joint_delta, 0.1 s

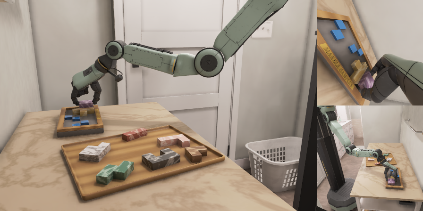R joints 9 32 71 -2 -58 -43, 813 -134 62, 19 -47 -86, 91 41 -2, 30, tips 22 22 149, 19 89 150, 8 54 75, -14 52 67. Torso joints 638. Base. Camera 455 892 316, 5 -97 -25, -100 -5 -1

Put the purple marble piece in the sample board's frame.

R499497498499505501485t502538489i507463488m500500500r500500500 B500500500
